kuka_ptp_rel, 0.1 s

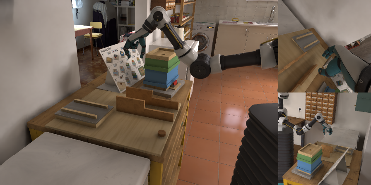R joints 65 26 77 20 -104 -4, 610 -427 297, 1 -3 -100, 100 -8 1, 46, tips 15 16 125, 24 78 125, 6 78 125, -10 40 67, -21 39 60. Torso joints 353. Base. Camera 640 615 572, -5 -91 -42, -100 4 1

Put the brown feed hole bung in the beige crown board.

GRIP(46.0)
SET_base({forward 1.5, left 7.3, turn_left 0.81})
